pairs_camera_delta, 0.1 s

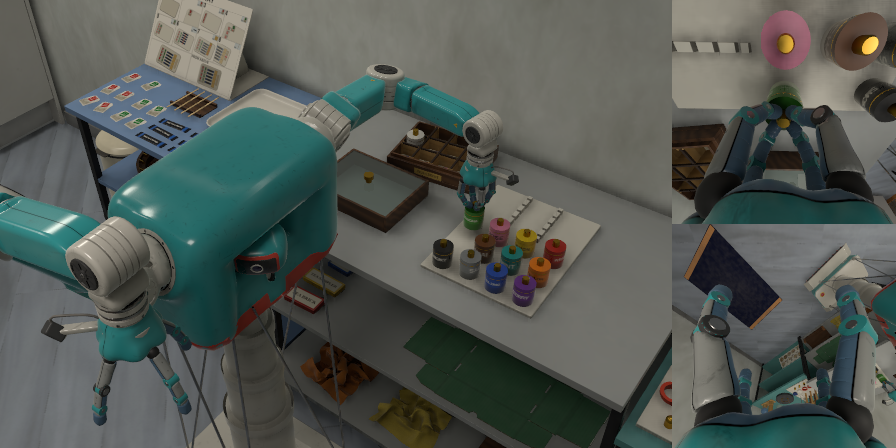R -246 198 1018, 3 76 65, 60 -53 59, 126, tips 0 -73 123, 72 0 123, 0 72 123, -72 0 123. L 337 -50 1915, 3 76 65, 15 64 -76, 11, tips 0 12 123, 12 0 123, 0 -12 123, -12 0 123. Base. Camera 2109, -3 -76 -65

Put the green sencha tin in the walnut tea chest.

R: position x=+0 y=+0 z=+0 index index_x=+0 index_y=+0 index_z=+0 ring ring_x=+0 ring_y=+0 ring_z=+0 | L: position x=-2 y=-30 z=-19 grip=-11 thumb thumb_x=+0 thumb_y=-11 thumb_z=-5 index index_x=-15 index_y=+0 index_z=-8 middle middle_x=+0 middle_y=+16 middle_z=-9 ring ring_x=+15 ring_y=+0 ring_z=-8 | base forward=+0 left=+0 turn_left=+0.0
